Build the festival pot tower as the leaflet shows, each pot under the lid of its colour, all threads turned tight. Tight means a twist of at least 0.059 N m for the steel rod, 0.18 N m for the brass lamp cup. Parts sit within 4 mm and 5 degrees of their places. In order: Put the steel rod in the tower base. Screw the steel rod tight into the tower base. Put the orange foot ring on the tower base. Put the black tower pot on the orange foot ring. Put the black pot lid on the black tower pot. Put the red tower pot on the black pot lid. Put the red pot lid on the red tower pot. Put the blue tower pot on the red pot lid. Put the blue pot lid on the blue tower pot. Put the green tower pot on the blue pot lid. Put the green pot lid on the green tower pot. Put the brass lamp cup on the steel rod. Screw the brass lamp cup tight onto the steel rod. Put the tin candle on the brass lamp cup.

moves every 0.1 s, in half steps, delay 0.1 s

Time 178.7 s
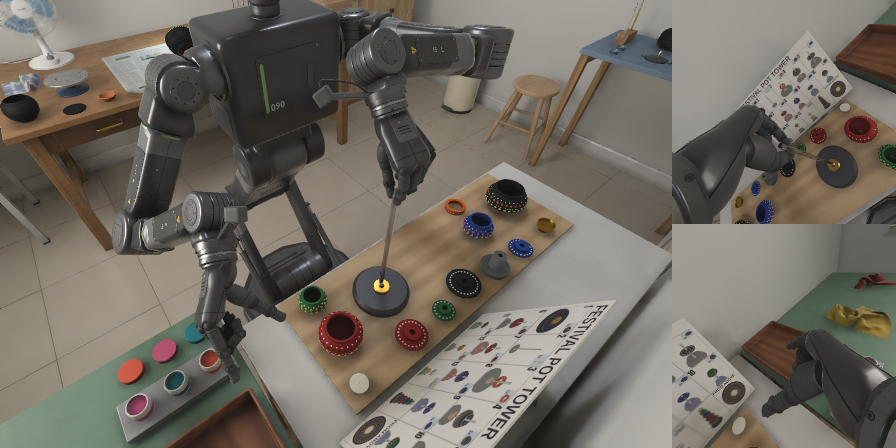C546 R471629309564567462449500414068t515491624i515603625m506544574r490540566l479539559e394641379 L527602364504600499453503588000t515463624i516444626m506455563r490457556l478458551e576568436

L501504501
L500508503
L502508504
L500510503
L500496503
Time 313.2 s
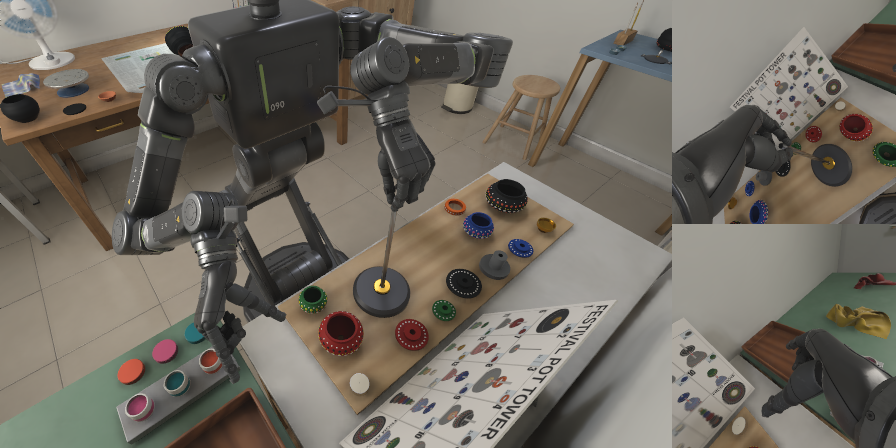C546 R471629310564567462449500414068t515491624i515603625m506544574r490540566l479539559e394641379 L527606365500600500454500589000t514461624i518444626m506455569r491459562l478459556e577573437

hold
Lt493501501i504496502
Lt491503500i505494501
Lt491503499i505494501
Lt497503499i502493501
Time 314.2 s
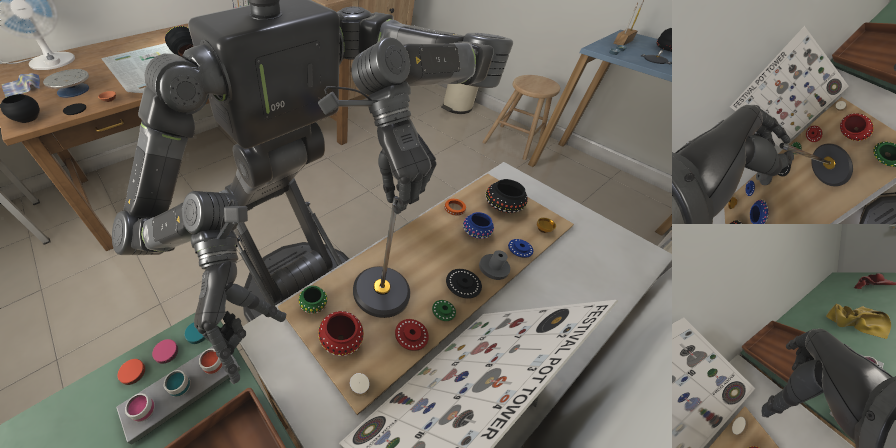C546 R471629309564567462449500414068t515491624i515603625m506544574r490540566l479539559e394641379 L528606365500600500454500589005t515466624i517438625m506455569r491459562l478459556e577573437

Lt501484496i502517496
Lt497485496i502516495
Li502516495
Lt498486495
Lt499485495i503516494
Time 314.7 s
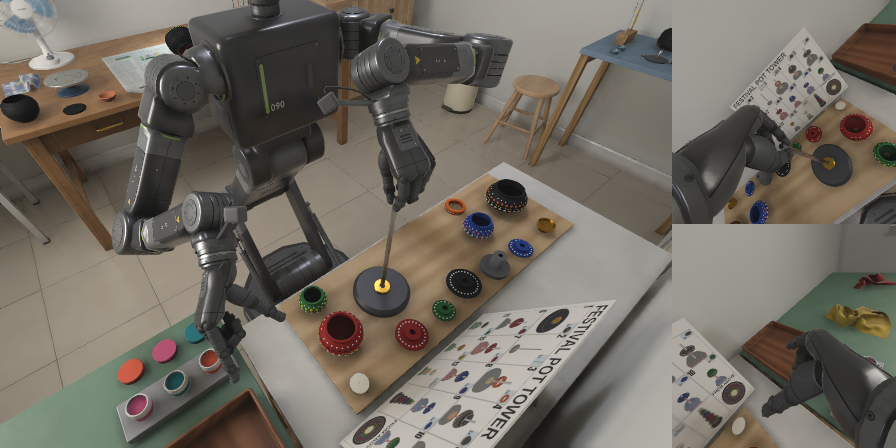C546 R471629309564567462449500414068t515491624i515603625m506544574r490540566l479539559e394641379 L527606365500600500454500589000t514462624i516444626m506455569r491459562l478459556e577573437

Lt500485495
Lt501484495i504515494
hold
Lt501484496
Li500509497
Lt494500500i502497502
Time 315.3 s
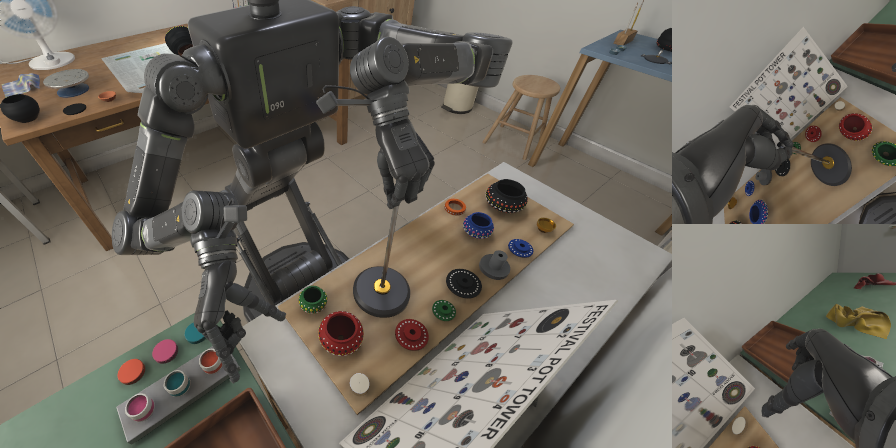C546 R471629310564567462449500414068t515491624i515603625m506544574r490540566l479539559e394642379 L527606365500600500454500589000t514458624i521450624m506455569r491459562l478459556e577573437

Lt492502500i504495502
Lt490503500i505494501
Lt494503499i503494500
Lt501504500i498494500
Lt508506500i493494500
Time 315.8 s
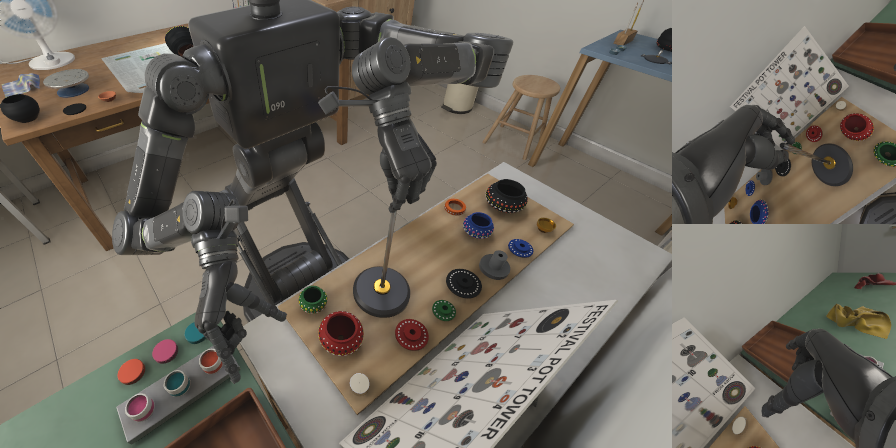C546 R471629309564567462449500414068t515491624i515603625m506544574r490540566l479539559e394642379 L528606365500600500454500589000t505462624i525443625m506455569r491459562l478459556e577573437

Lt511505500i491496500
Lt508501499i493500499
Lt504493498i497507498
Lt502486497i501514497
Lt501483496i502517496
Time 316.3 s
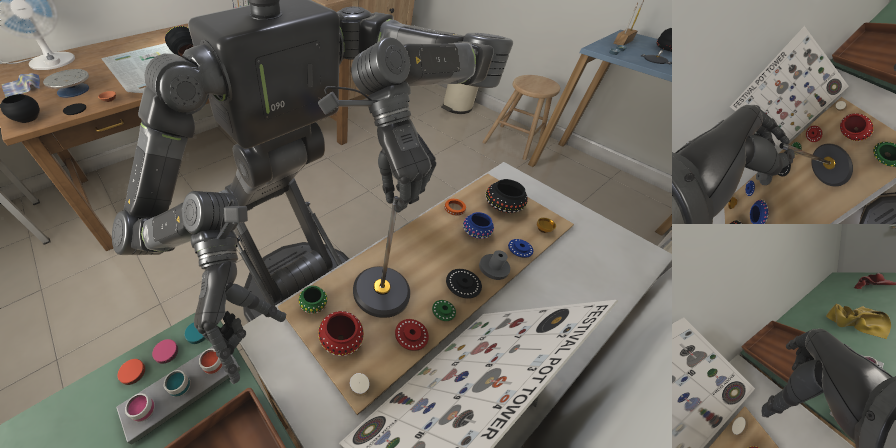C546 R471629309564567462449500414068t515491624i515603625m506544574r490540566l479539559e394641379 L528606365500600500454500589000t516463623i516442625m506455569r491459562l478459556e577573437

Lt498486496
Lt498486495i503515494
Lt498485495i503516494
hold
Lt500484495i503515494
Lt501484495
Lt501484495
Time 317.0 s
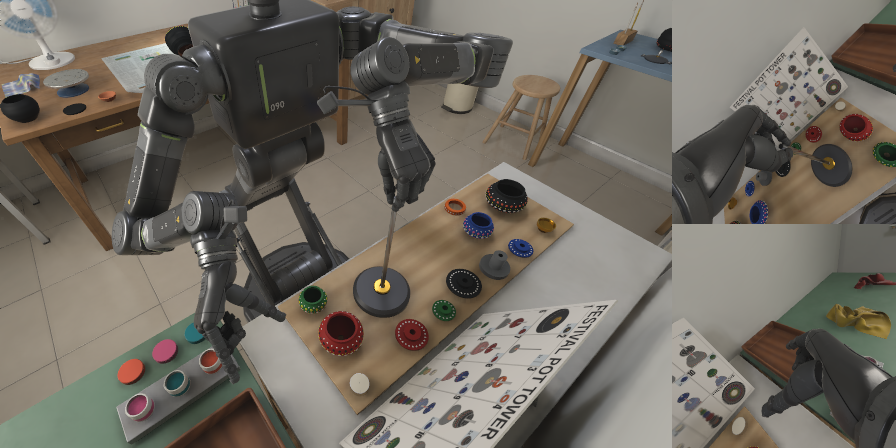C546 R471629309564567462449500414068t515491624i515603625m506544574r490540566l479539559e394641379 L527606365500600500454500589000t514461624i517444626m506455569r491459562l478459556e577573437

Li501511496
Lt502487496
Lt493501500i503496502
Lt490503500i505494501
Lt491503499i505493501
